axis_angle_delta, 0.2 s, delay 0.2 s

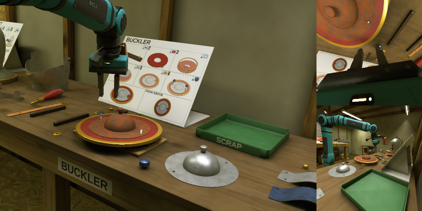R 507 399 109, 11 15 -98, -79 62 1, 35. Camera 58 -403 342, 61 74 -28, 79 -61 7

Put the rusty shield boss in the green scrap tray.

position: -1.9 -9.8 2.7; rotation: 0.30 -0.33 -0.89 17.7
